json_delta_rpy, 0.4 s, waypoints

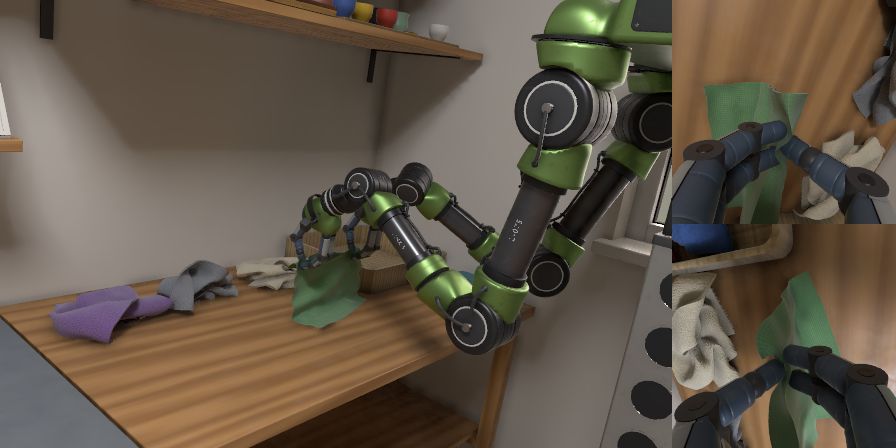R 575 60 137, 29 -1 -96, -96 2 -29, 0, tips 0 -8 143, 12 8 145, -12 10 146. L 575 228 138, 29 0 -96, 94 21 28, 0, tips 0 6 143, 12 -6 145, -12 -7 145. Base. Camera -283 1156 533, 63 -74 -23, -74 -66 13

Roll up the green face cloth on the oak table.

{"right": {"position": {"x": 40.1, "y": -0.2, "z": -47.4}, "rotation": {"roll": 0.5, "pitch": 5.3, "yaw": 0.0}, "thumb": {"thumb_x": 0.0, "thumb_y": 4.9, "thumb_z": -2.1}, "index": {"index_x": 0.0, "index_y": -4.3, "index_z": -1.7}, "middle": {"middle_x": 0.0, "middle_y": -5.1, "middle_z": -2.3}}, "left": {"position": {"x": 39.4, "y": -0.1, "z": -46.6}, "rotation": {"roll": -0.1, "pitch": 5.5, "yaw": 0.0}, "thumb": {"thumb_x": 0.0, "thumb_y": -4.0, "thumb_z": -1.5}, "index": {"index_x": 0.0, "index_y": 4.8, "index_z": -2.1}, "middle": {"middle_x": 0.0, "middle_y": 4.4, "middle_z": -1.7}}, "base": {"forward": 0.0, "left": -0.1, "turn_left": 0.0}}
